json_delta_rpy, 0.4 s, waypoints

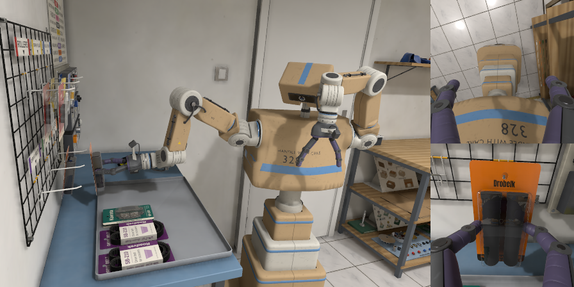R 162 -808 163, 20 -97 -9, -98 -21 0, 58, tips 0 -37 146, 0 38 146. L 281 -42 238, 0 0 -100, 0 -100 0, 126, tips 0 75 146, 0 -74 147. Base. Camera 1189 -555 566, -95 15 -28, 13 99 7

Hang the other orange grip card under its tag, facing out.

{"right": {"position": {"x": 5.0, "y": -18.1, "z": -3.6}, "rotation": {"roll": 0.1, "pitch": 0.0, "yaw": 0.0}, "grip": 0.35, "thumb": {"thumb_x": 0.0, "thumb_y": 25.0, "thumb_z": -6.0}, "index": {"index_x": 0.0, "index_y": -36.2, "index_z": -10.7}}, "left": {"position": {"x": 0.2, "y": -0.2, "z": -0.1}, "rotation": {"roll": -0.1, "pitch": -0.1, "yaw": 0.0}}, "base": {"forward": 0.2, "left": 0.0, "turn_left": 0.0}}
